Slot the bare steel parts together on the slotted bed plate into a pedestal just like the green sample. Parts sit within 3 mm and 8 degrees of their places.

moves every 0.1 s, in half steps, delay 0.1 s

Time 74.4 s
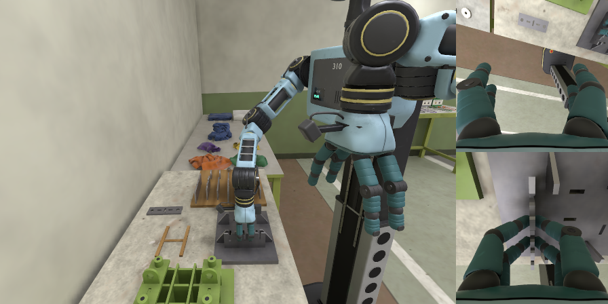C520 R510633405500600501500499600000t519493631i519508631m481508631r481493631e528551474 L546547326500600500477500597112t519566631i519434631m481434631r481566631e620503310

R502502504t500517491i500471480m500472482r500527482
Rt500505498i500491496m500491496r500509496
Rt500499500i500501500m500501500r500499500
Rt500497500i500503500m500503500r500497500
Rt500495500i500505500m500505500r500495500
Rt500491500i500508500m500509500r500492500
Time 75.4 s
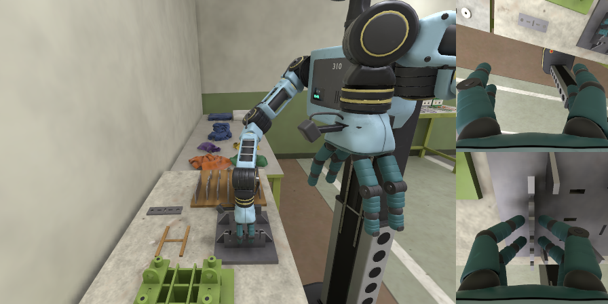C520 R511633405500600501500499600019t519482631i519517631m481517631r481483631e528551474 L545547326500600500477500597112t519566631i519434631m481434631r481566631e620503310

R500494502
R500478502
R500456502
R500428504
R498406510500496500500
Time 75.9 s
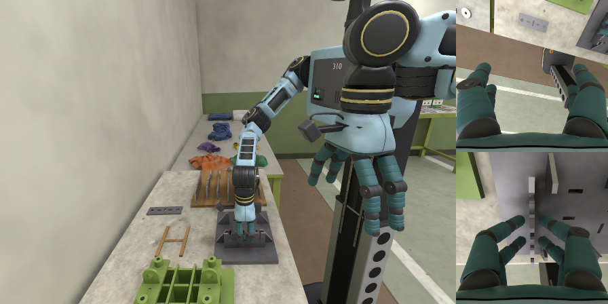C520 R510631405500600501500499600018t519482631i519517631m481517631r481483631e527550475 L545547326500600500477500597112t519566631i519434631m481434631r481566631e620503310

R491394530500488500500
R481396555500476500500
R470414579500464500500
R463438595502456500500
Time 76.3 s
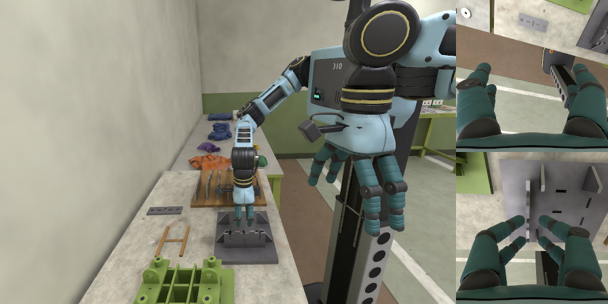C520 R509615408499600501495499600018t519483631i519517631m481517631r481483631e522545482 L545547326500600500477500597112t519566631i519434631m481434631r481566631e620503310

R459462605502452498500
R459478609502450498500
R457488609502448498500
R457494609500448500500
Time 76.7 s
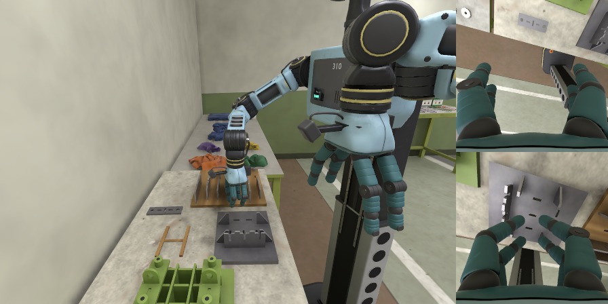C520 R503607423499600500471499596018t519483631i519517631m481517631r481483631e518540497 L545547326500600500477500597112t519566631i519434631m481434631r481566631e620503310

R457498607500448500500
R457500609500450500500
R457502609502450498500
R457502609502450498500
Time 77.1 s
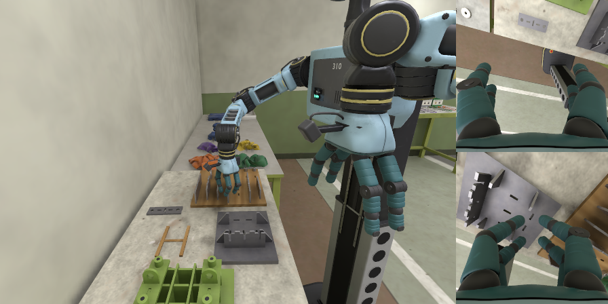C520 R496607440499600500445499584018t519483631i519517631m481517631r481483631e518535512 L545547326500600500477500597112t519566631i519434631m481434631r481566631e620503310

R457502607502450498500
R457502607500450500500
R457500607500450500500
R457500609500450500500
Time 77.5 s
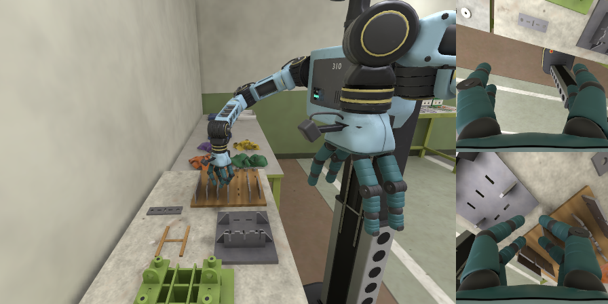C520 R489607457500600500424500566018t519483631i519517631m481517631r481483631e521531523 L545547326500600500477500597112t519566631i519434631m481434631r481566631e620503310

R457502607500450500500
R457506607500450500500
R457510607500450500500
R459516607500448500500
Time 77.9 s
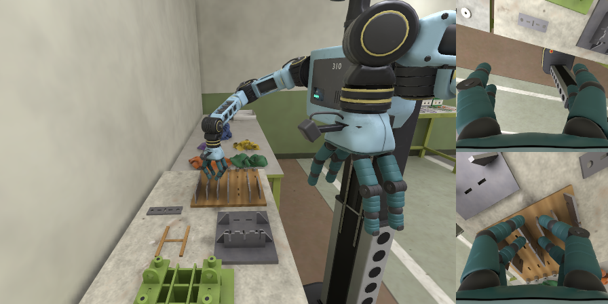C520 R482608474500600500409500542018t519483631i519517631m481517631r481483631e525527532 L545547326500600500477500597112t519566631i519434631m481434631r481566631e620503310

R459528607500448500500
R461544603500450500500
R464568589500458502500
R472588569502468502500
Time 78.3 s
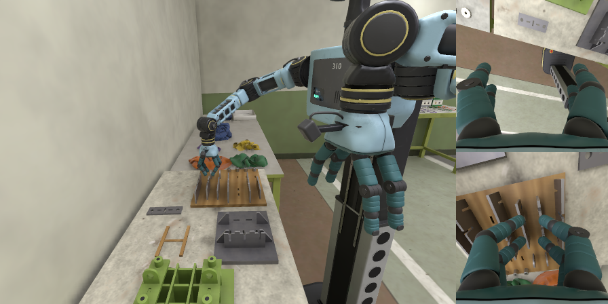C520 R475612490501600499401501516018t519483631i519517631m481517631r481483631e528525536 L545547326500600500477500597112t519566631i519434631m481434631r481566631e620503310

R483596542502480502500
R493590520
R500572508
R504552502
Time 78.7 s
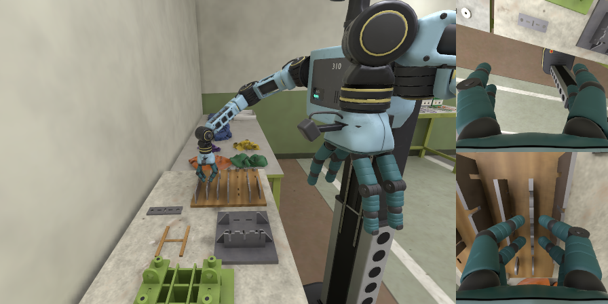C520 R471626499501600500400501502018t519483631i519517631m481517631r481483631e527531533 L545547326500600500477500597112t519566631i519434631m481434631r481566631e620503310

R504530500
hold
hold
hold
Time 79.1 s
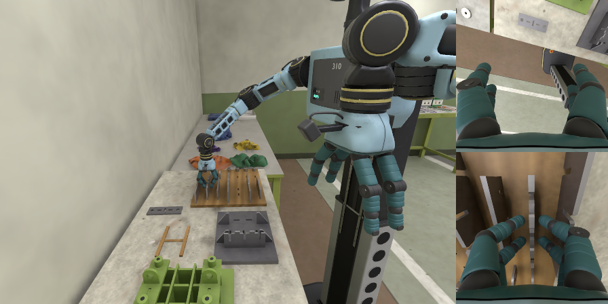C520 R471633500500600500400500501018t519483631i519517631m481517631r481483631e527534530 L545547326500600500477500597112t519566631i519434631m481434631r481566631e620503310

hold
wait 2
R502500498
hold
R502500498
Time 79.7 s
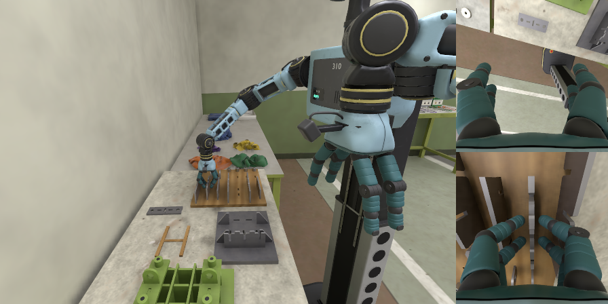C520 R471633499500600500400500501018t519483631i519517631m481517631r481483631e527534530 L545547326500600500477500597112t519566631i519434631m481434631r481566631e620503310

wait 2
Rt500501500i500498500m500499500r500501500
Rt500505500i500495500m500495500r500505500
Ri500495500
Rt500505500i500495500m500495500r500505500
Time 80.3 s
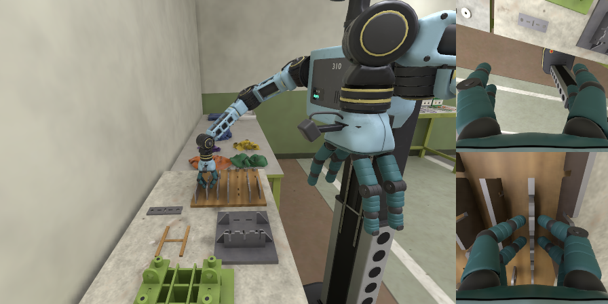C520 R471633499500600500400500501013t519485631i519515631m481515631r481485631e527534530 L545547326500600500477500597112t519566631i519434631m481434631r481566631e620503310

Rt500505500i500495500m500495500r500505500
Rt500505500i500495500m500495500r500505500
Rt500505500i500495500m500495500r500505500
Rt500499500i500499500m500495500r500505500
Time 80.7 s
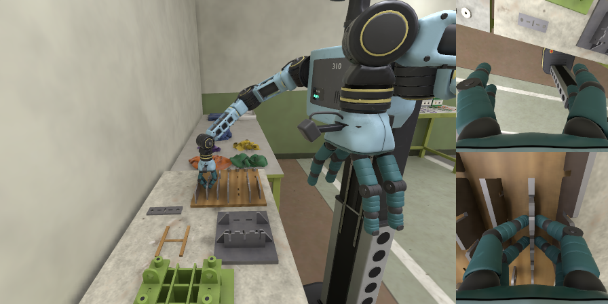C520 R471633499500600500400500501003t519490631i519510632m481510631r481490631e527534530 L545547326500600500477500597112t519566631i519434631m481434631r481566631e620503310

Rt500507497i500489495m500490496r500510496
Rt500517490i500474484m500476485r500525485
Rt500526484i500463472m500464473r500536472
Rt500525484i500463471m500464472r500537471
Rr500536472
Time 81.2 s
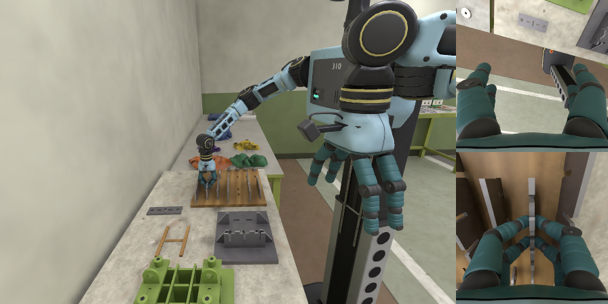C520 R471633499500600500400500501000t519492630i519508631m481508631r481492631e527534529 L545547326500600500477500597112t519566631i519434631m481434631r481566631e620503310

R502486500
R502468500
R502440500
R504416500500504500500
R514402488500512500500
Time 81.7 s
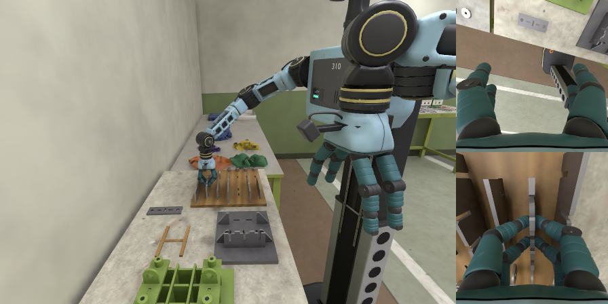C520 R471630499499600500400499501000t519493630i519508631m481508631r481492631e527532531 L545547326500600500477500597112t519566631i519434631m481434631r481566631e620503310

R525400469500526500500
R537416453500538500500
R542438443500546500500
R544458439500548500500
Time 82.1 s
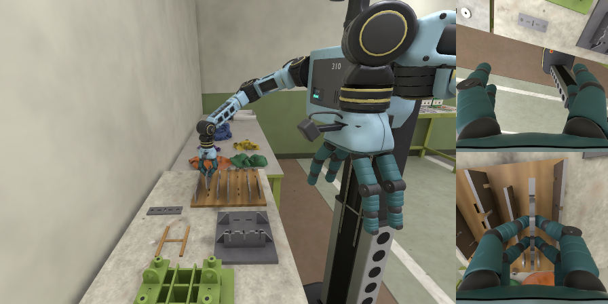C520 R474615495499600500401499512000t519493630i519508631m481508631r481492631e529526537 L545547326500600500477500597112t519566631i519434631m481434631r481566631e620503310

R546472439498550500500
R546482439498550500500
R546488439498550498500
R546492439500550500500
